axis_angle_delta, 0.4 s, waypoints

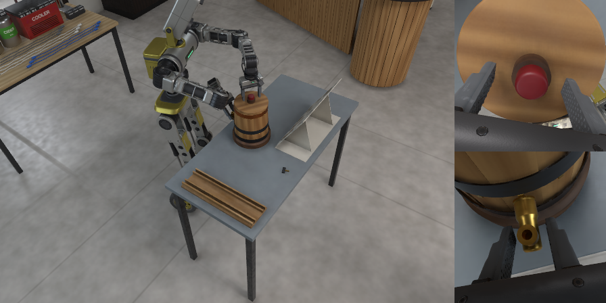R 344 -43 82, 58 -27 -77, -42 -91 1, 35. L 467 -96 284, 0 0 -100, -83 -56 0, 75. Base. Camera 853 -1574 1499, -24 64 -73, 96 29 -6

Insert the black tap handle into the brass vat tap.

right position: -2.1 0.7 5.1; rotation: -0.11 0.72 0.69 10.4
left position: 0.0 1.8 4.5
base: 0.0 0.0 0.0
